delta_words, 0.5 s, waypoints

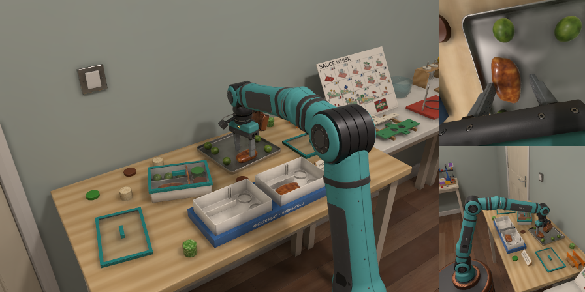R 65 779 1283, 4 100 -5, -67 6 74, 64. Base. Camera 812, -2 51 86, 100 4 0

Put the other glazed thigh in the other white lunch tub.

R right 6 down 12 near 6 tipaway 0 close 1 B500500500
